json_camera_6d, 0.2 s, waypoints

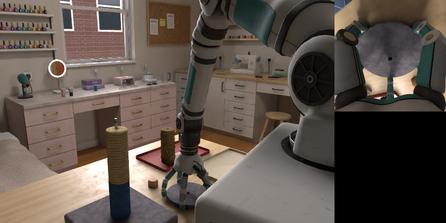R 71 277 952, 0 97 25, -81 -15 56, 146, tips 0 -82 146, 76 -25 147, 47 65 147, -47 65 147, -75 -24 146. Camera 519, -1 -97 -25
{"arm": {"position": [0.071, 0.277, 0.952], "rotation": [-0.580, 0.205, -0.789, -0.815, -0.145, 0.561], "gripper": 0.146, "thumb": [0.000, -0.082, 0.146], "index": [0.076, -0.025, 0.147], "middle": [0.047, 0.065, 0.147], "ring": [-0.047, 0.065, 0.147], "little": [-0.075, -0.024, 0.146]}}

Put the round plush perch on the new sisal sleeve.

{"arm": {"position": [0.071, 0.277, 0.952], "rotation": [-0.580, 0.205, -0.789, -0.815, -0.145, 0.562], "gripper": 0.130, "thumb": [0.000, -0.075, 0.148], "index": [0.066, -0.021, 0.148], "middle": [0.041, 0.056, 0.148], "ring": [-0.041, 0.056, 0.148], "little": [-0.064, -0.021, 0.148]}}
